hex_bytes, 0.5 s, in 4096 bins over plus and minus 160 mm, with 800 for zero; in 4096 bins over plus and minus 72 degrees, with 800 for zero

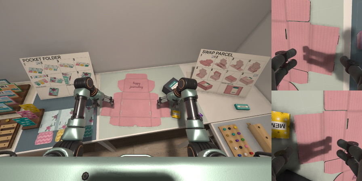R 203 696 350, -26 97 0, -97 -26 1, 86, tips 0 -55 146, 12 48 146, -12 48 146. L -205 696 354, 26 97 -1, -97 26 1, 86, tips 0 56 146, 12 -48 146, -12 -48 146. Base. Head 0 56. Camera 1545, 0 83 56, 100 0 0

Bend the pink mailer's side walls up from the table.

80A7628437C17F380F85B8008A879A8007B879A8007B879A7E588A84E84E80180F86D80074679180085478E80085478E800800800800800
